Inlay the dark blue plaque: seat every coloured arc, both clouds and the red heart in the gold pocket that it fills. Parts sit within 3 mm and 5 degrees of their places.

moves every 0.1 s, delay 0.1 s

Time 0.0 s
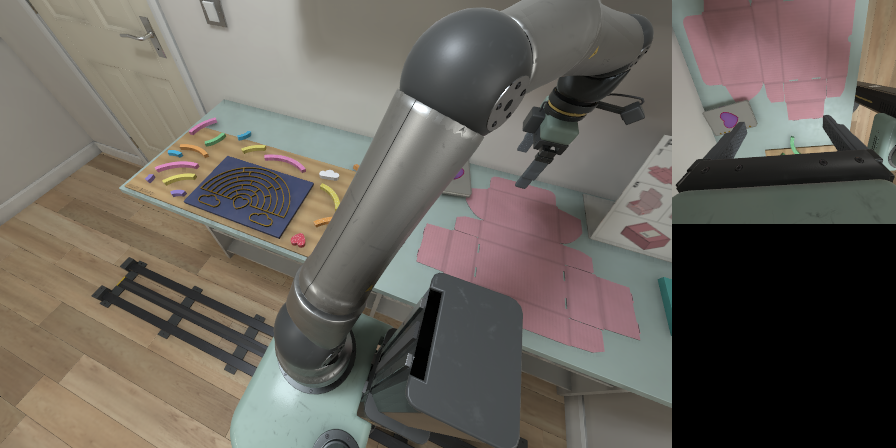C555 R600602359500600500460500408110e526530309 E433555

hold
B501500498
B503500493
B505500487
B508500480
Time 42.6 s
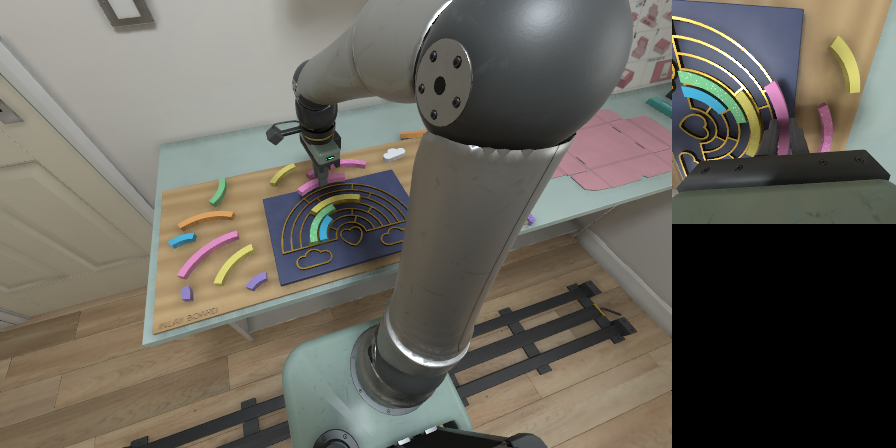C555 R492619365500600500459499591015e523520291 E483555

R509501499500503500500
hold
hold
hold
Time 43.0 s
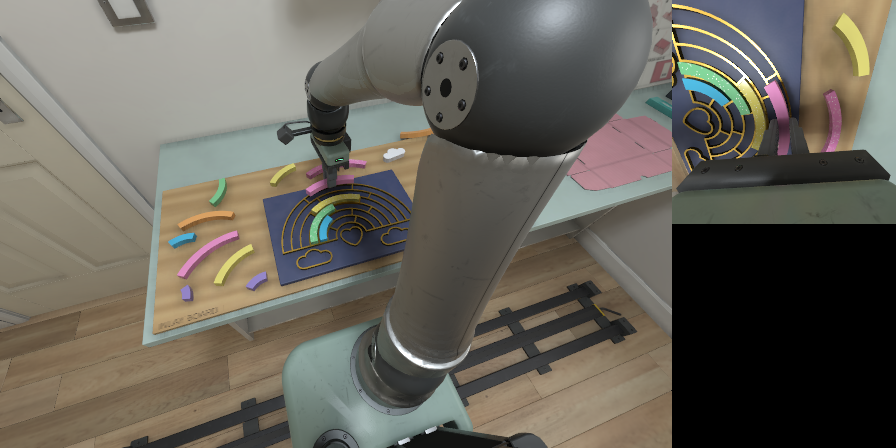C555 R496620365500600500463500593015e524520290 E483555

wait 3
R498507500
R496514499
R497513499
R499508499500499500500
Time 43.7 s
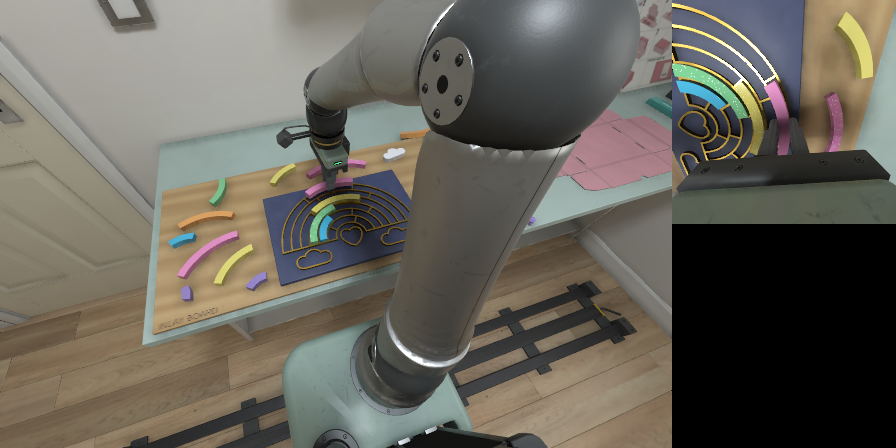C555 R495623365500600500463500593015e524520291 E483555

R500506500
R500505500
hold
hold
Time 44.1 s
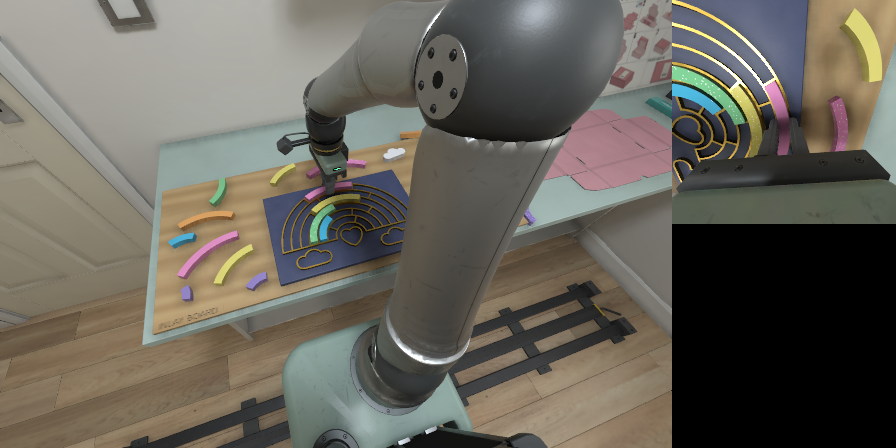C555 R495626365500600500462500593015e524520293 E483555

R500501500500500500510
R500501500500500500508
hold
hold
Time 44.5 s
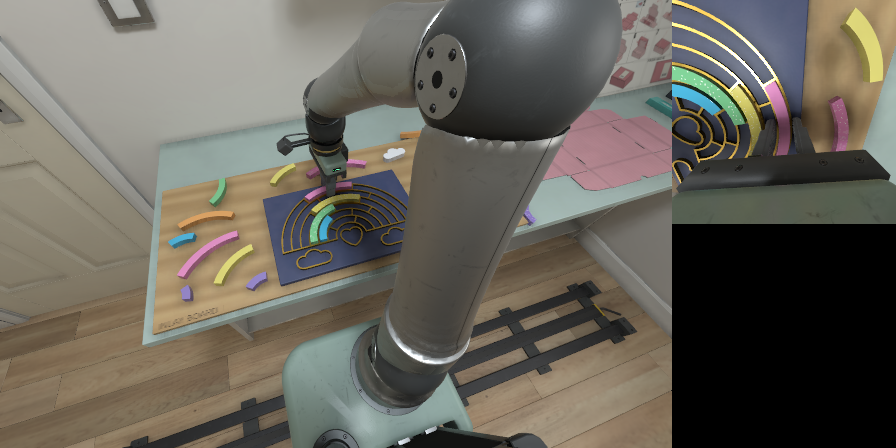C555 R495626365500600500462500593023e524520293 E483555

hold
hold
R500489500
R498479499500500500504
R489482495
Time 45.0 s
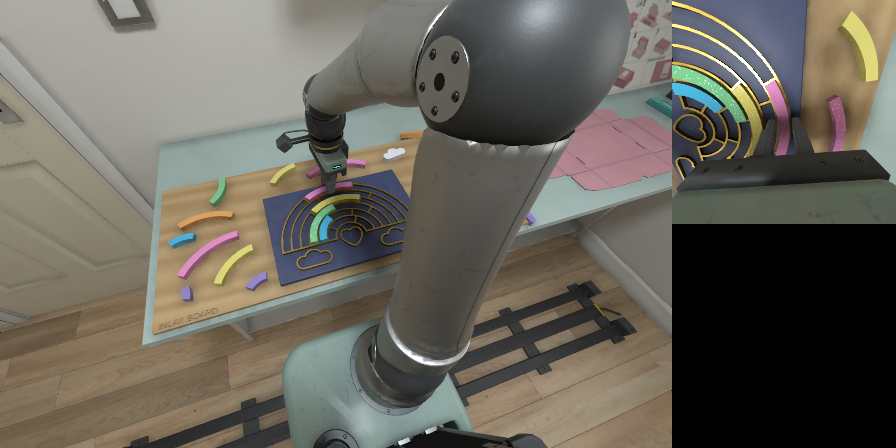C555 R494623365500600500462500593023e524520292 E483555

R477489491500501500500
R464493485500502500500
R453495479
R447498477500502500500
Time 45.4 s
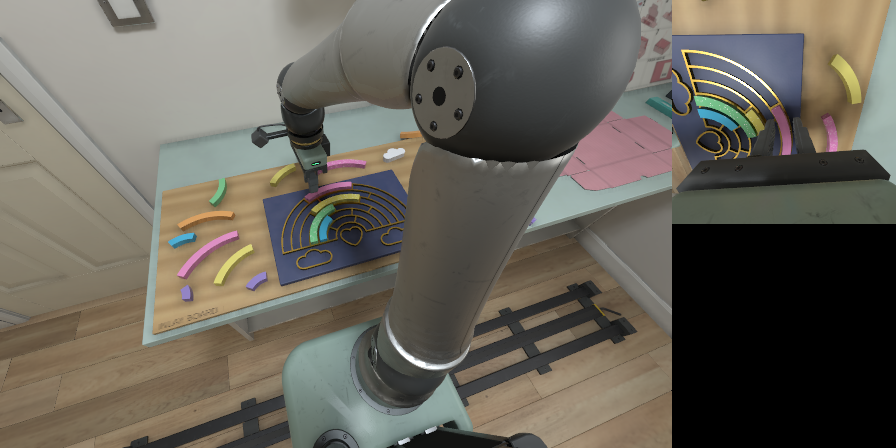C555 R482618359500600500464500593027e522519289 E483555

R445500477
R444501476500502500500
R444500476e487505516
R444500476500502501500e485507519
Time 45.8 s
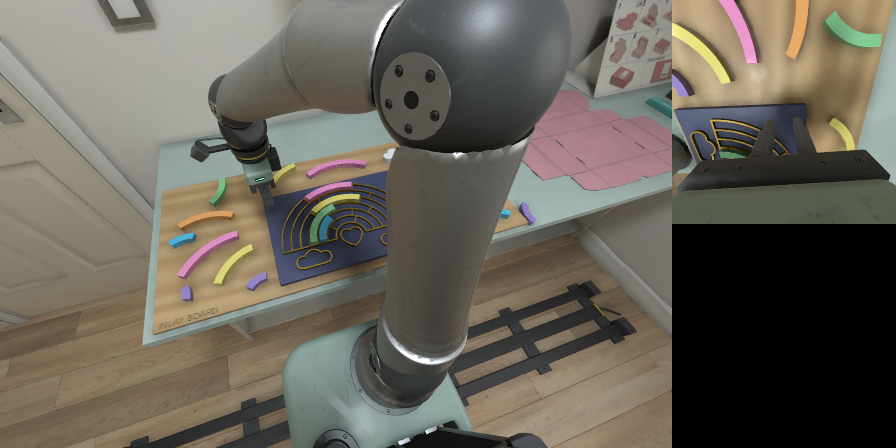C555 R457618349501600500466500594027e517520291 E483555

R444500476500502501500
R443501475500502500500
R445503476
R451505479500501501500
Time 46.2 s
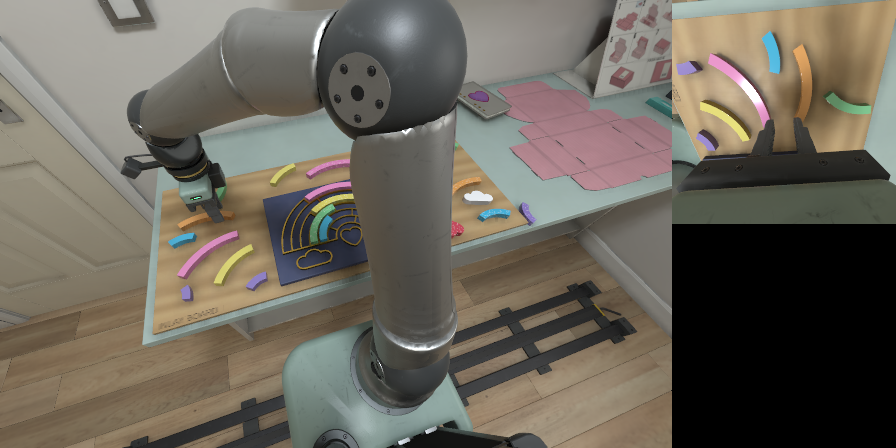C555 R432618338501600500469500595027e508524300 E483555

R460505483500502501500
R472505488
R483505493
R492503497
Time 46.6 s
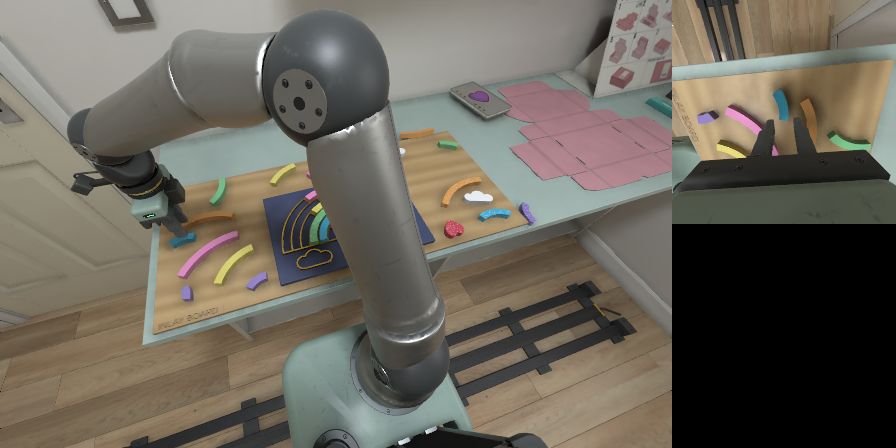C555 R416620332501600500471500596027e497529305 E483555

hold
hold
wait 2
R500510500
R500519500500501500500
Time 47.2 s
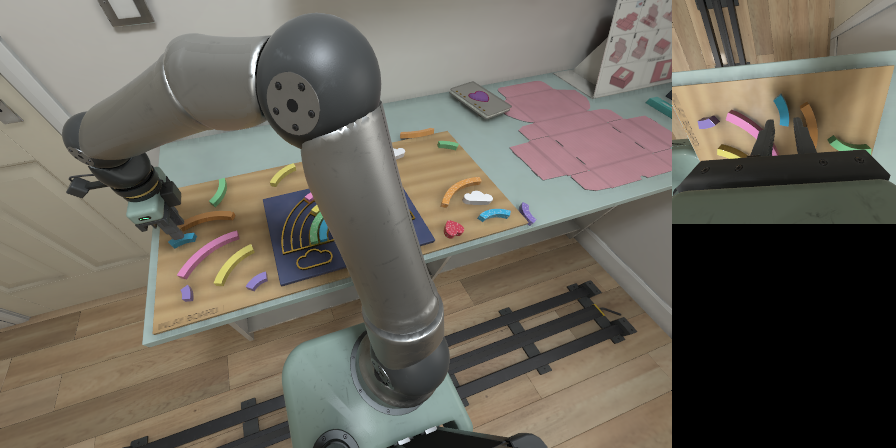C555 R415621331500600500471500596027e496530306 E483555

R500519500
R500513500
R500508501
R500504501
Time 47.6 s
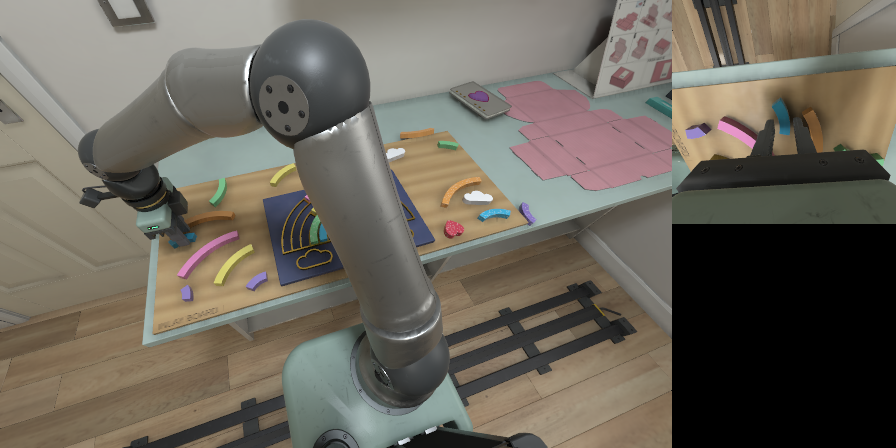C555 R415628331500600500472500596027e494532307 E483555

hold
hold
R500500500500500500473
hold
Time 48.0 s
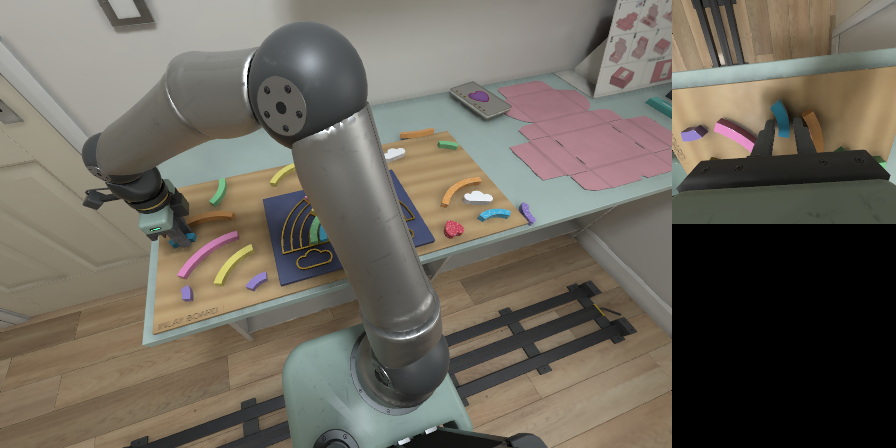C555 R415629332500600500472500596027e493532308 E483555

hold
hold
hold
hold
R500487500
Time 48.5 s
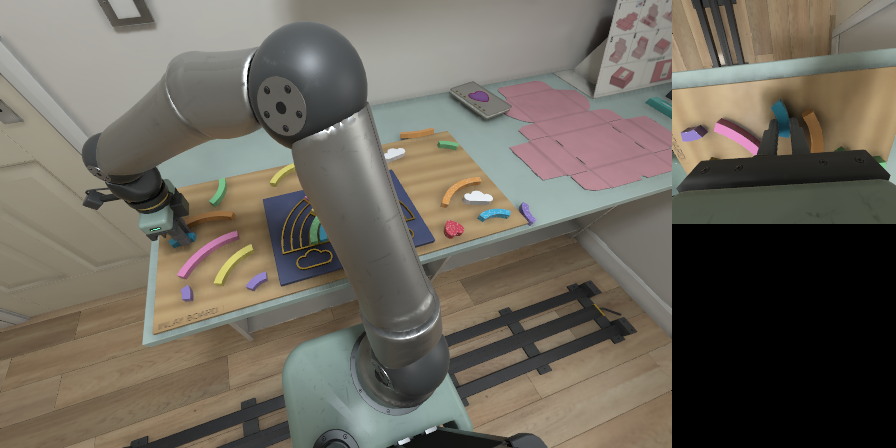C555 R415629332500600500472500596016e493532308 E483555

R502476500e509494496
R511477502
R522485504
R535489505
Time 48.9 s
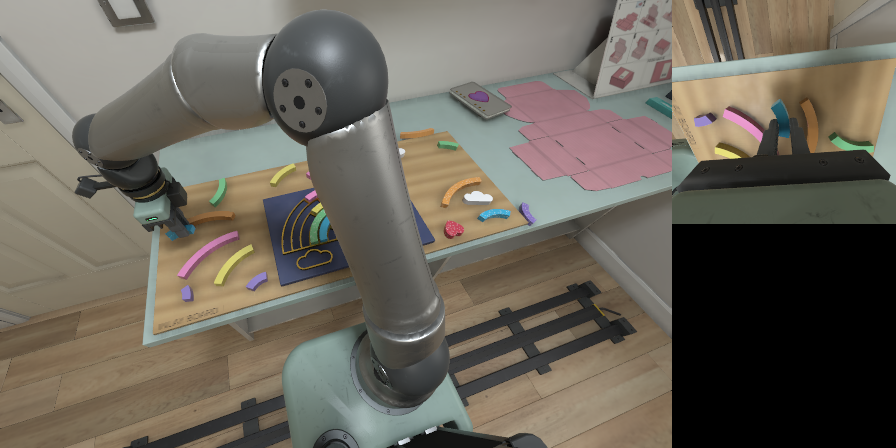C555 R419621332500600500472500596016e497530306 E483555

R545493508
R551496510499501500500
R554499510
R555500510
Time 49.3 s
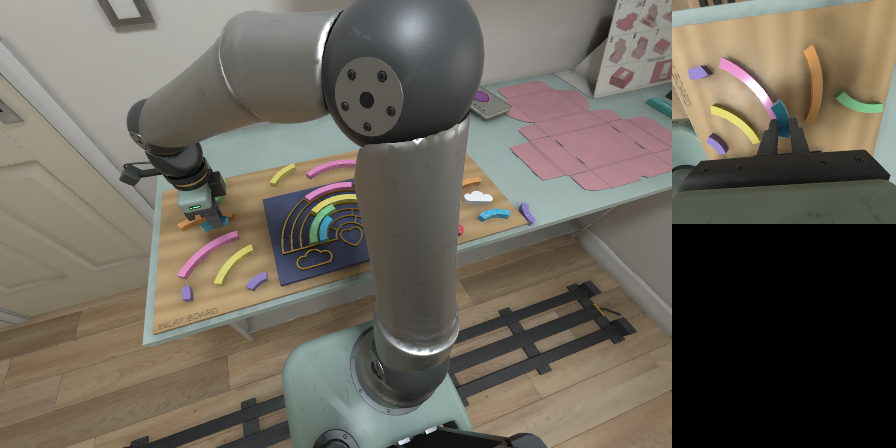C555 R439618336499600500473500596016e509523296 E483555

R555500510
R555500510
R555500510500501499500
R555500510
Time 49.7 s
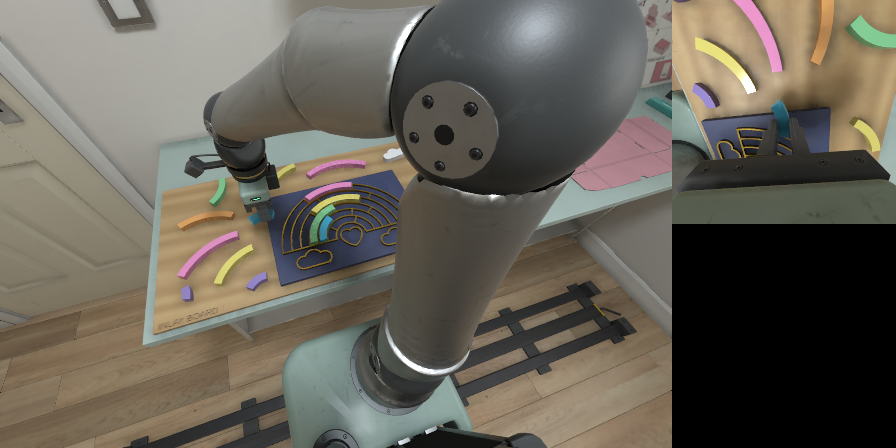C555 R464619340499600500473500596016e518519283 E483555

R555500510
R555500510
R554501510500501499500
R548502509
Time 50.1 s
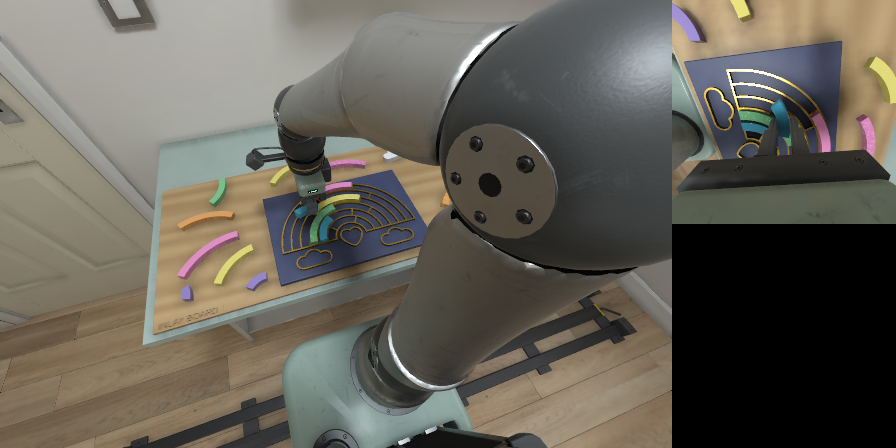C555 R488619344500600500474500596016e523518273 E483555

R540502507
R528502505
R517502504
R508502502
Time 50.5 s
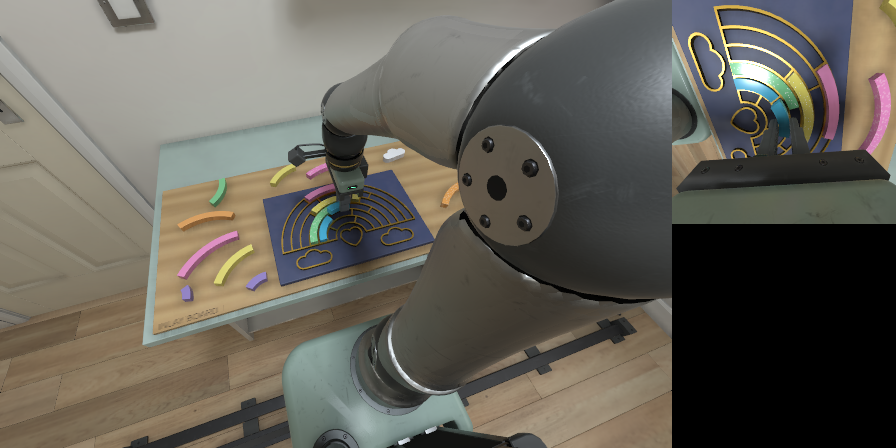C555 R504620347500600500474500597016e524518270 E483555

hold
hold
hold
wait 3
R498506499
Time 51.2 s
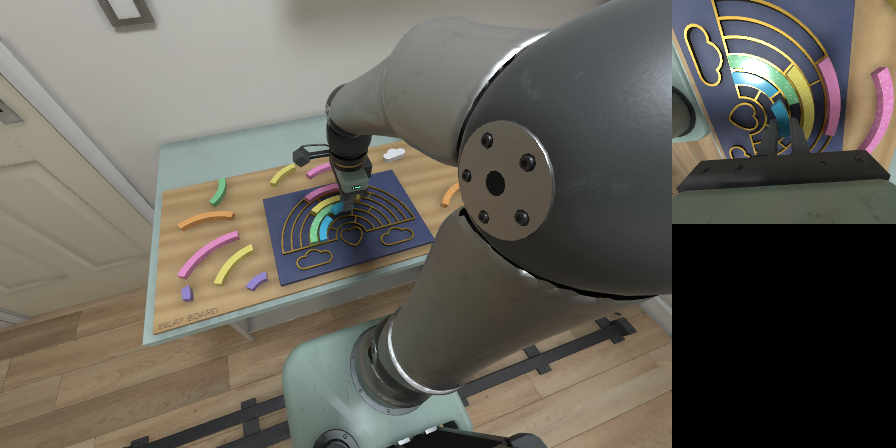C555 R505620347500600500474500597016e524517270 E483555

R496512498500501500500
R497512499
R499509500
R500506500
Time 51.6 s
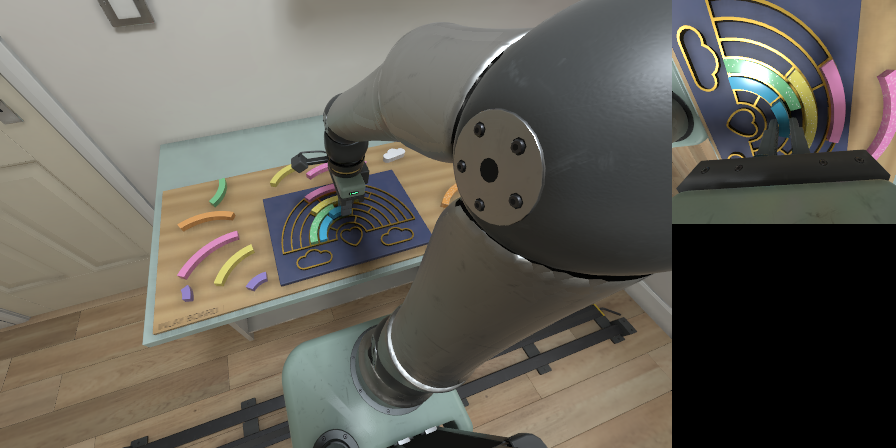C555 R504624347500600500475501597016e524518273 E483555

R500504499
R500503500
R500501500
hold
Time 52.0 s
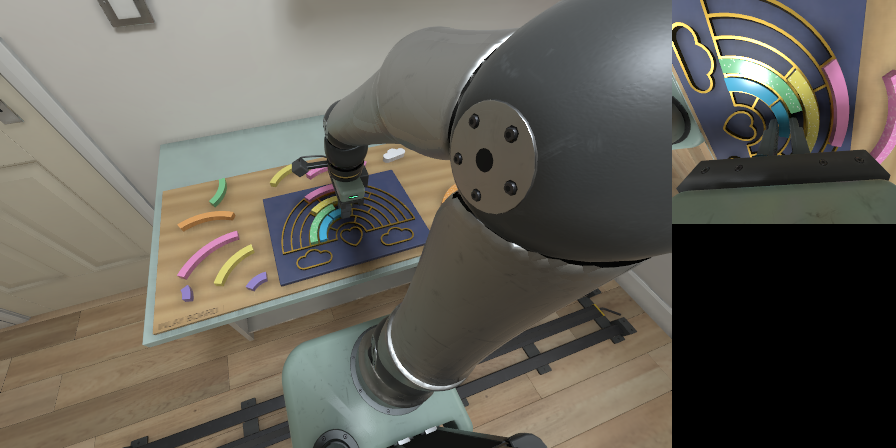C555 R504626347500600500475500597016e524518274 E483555

hold
R500500500500500500510
R500500500500500500507
hold
hold
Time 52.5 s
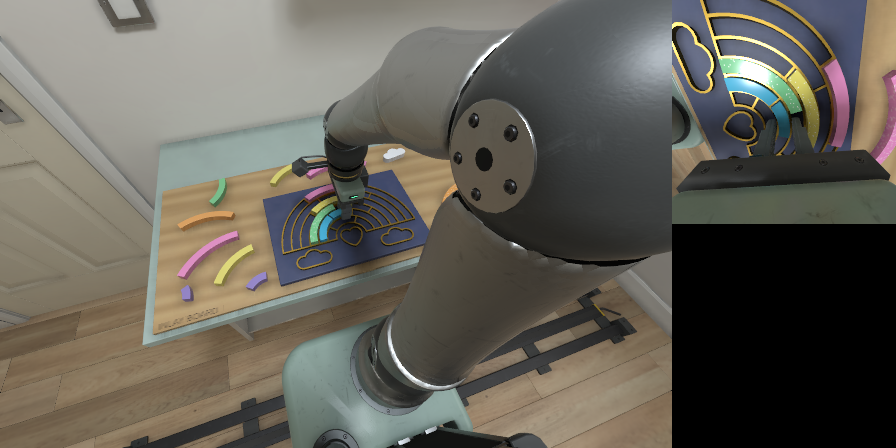C555 R504626347500600500475500597023e524518274 E483555

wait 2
R500489500
R502480500500500500509
R513482500
R525490501
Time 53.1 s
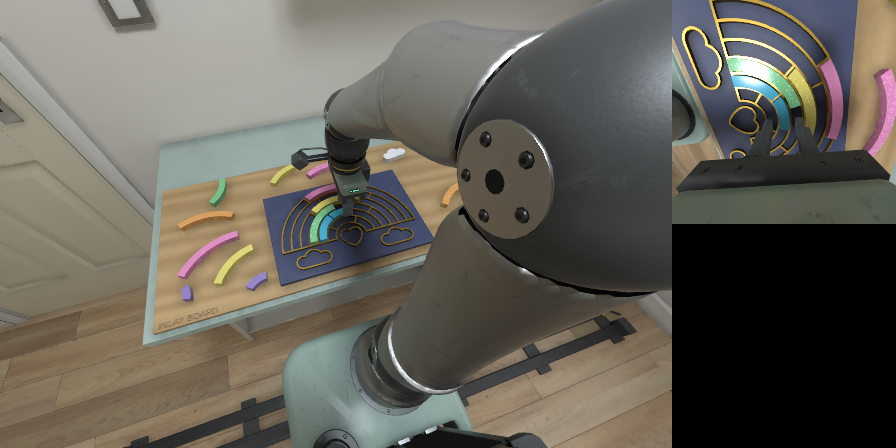C555 R505620347500600500475500597032e524517271 E483555

R540494501500501500500
R552496501
R559498501500501500500
R562500502500501500500
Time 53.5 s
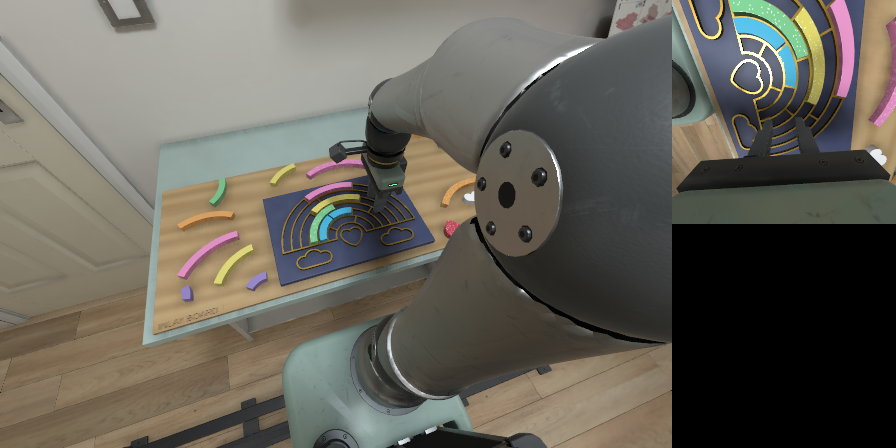C555 R524618347500600500476500597032e525518267 E483555

R563500502500501500500
R563500502500501499500
R563501501500501499500
R564501502500501499500
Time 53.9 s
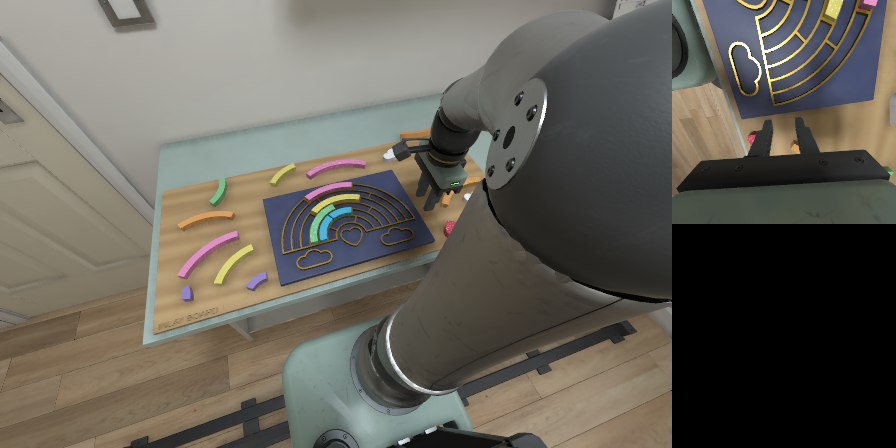C555 R552618347500600500478500597032e527517270 E483555

R564501502500502499500
R562502502
R555505501
R546506501500501500500
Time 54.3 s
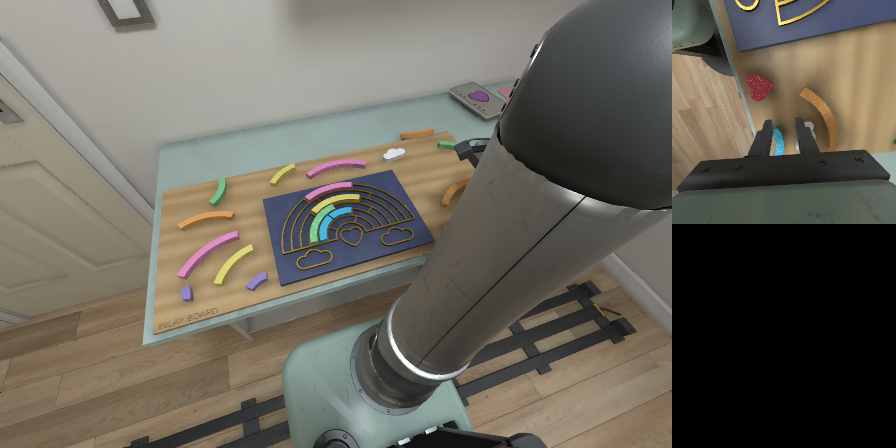C555 R580618348500600500480500598032e533518280 E483555

R532505501
R520505501
R509503501
R503501501500500499500
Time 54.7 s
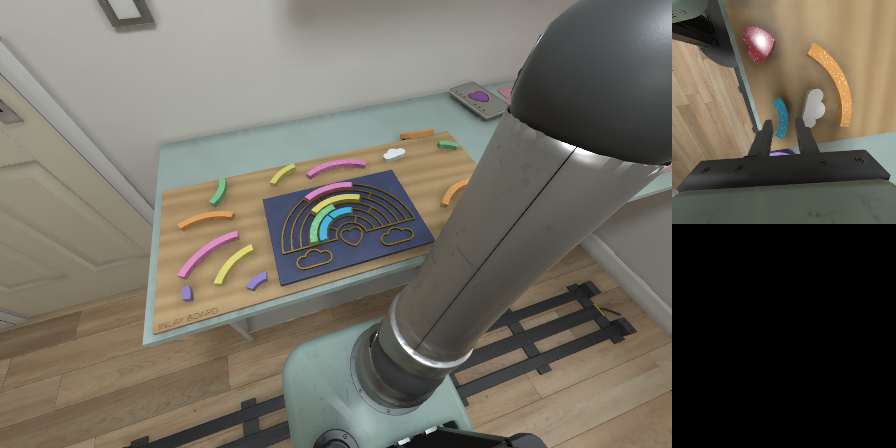C555 R593621348499600500480500598032e538520289 E483555

hold
hold
hold
R500510499
R501519499500501500500
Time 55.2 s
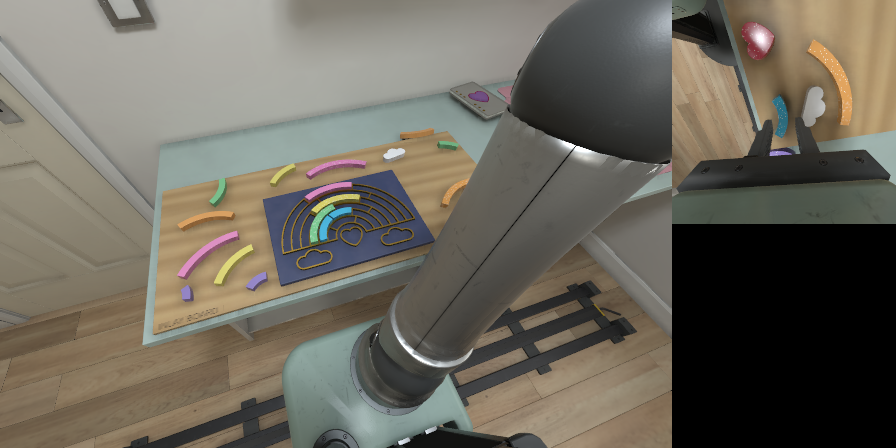C555 R593621348500600500480500598032e539520289 E483555

R501518500
R501513500e506502503
R500509499
R500504499
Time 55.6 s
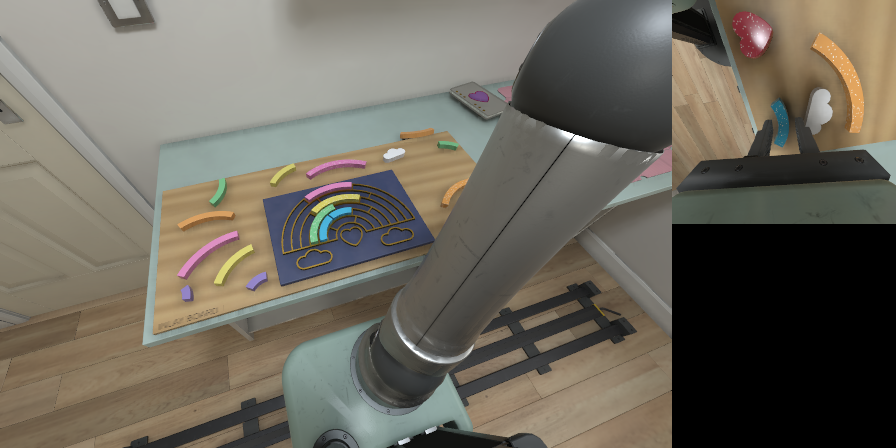C555 R593628348500600500481500598032e541521292 E483555

R500501501
hold
R500500500500500500468
hold
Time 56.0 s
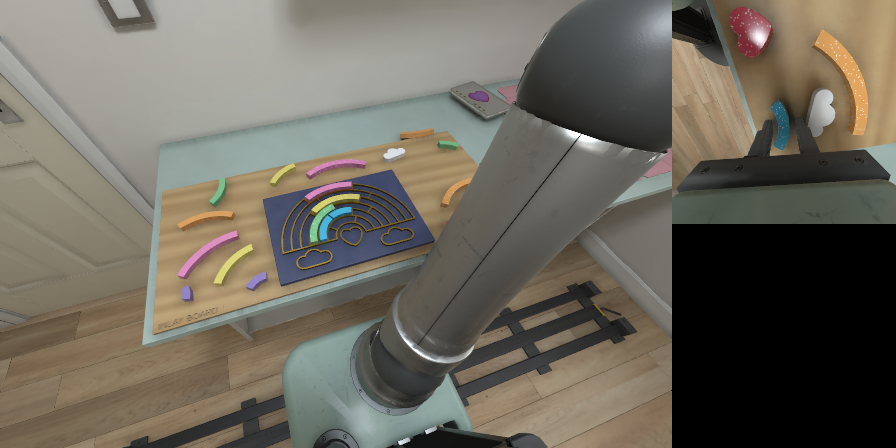C555 R593629348500600500481500598032e542521292 E483555

hold
hold
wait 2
R500487500
R498476500500501500500
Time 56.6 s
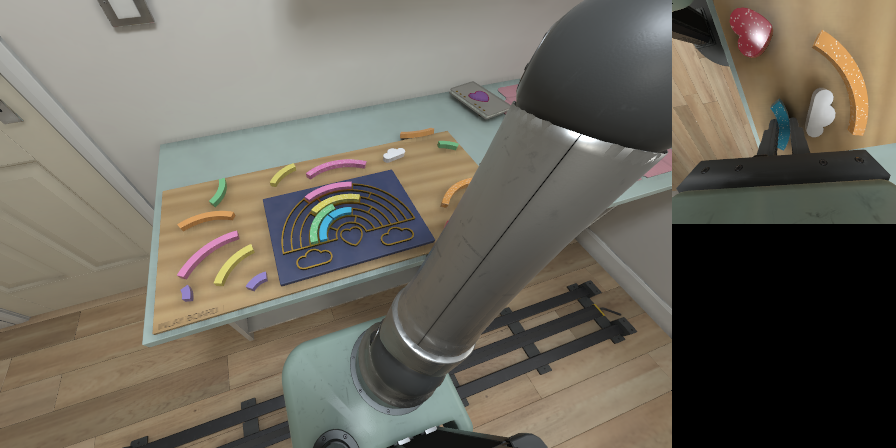C555 R593629348500600500481500598016e542521292 E483555

R488477499500504500500
R475485499500508500500
R459490498500512500500
R447493497500516500500
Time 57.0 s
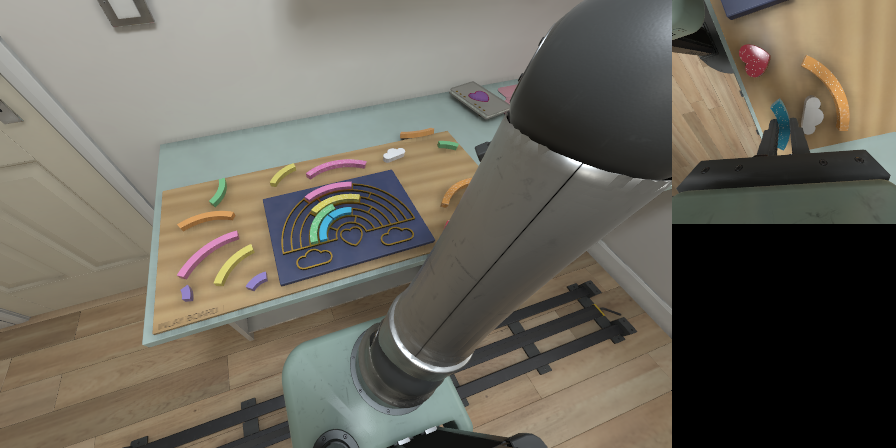C555 R585620347500600500490500600016e537519285 E483555

R440496496500518500500
R438499496500519501500
R437500497500519501500
R437500497500519501500
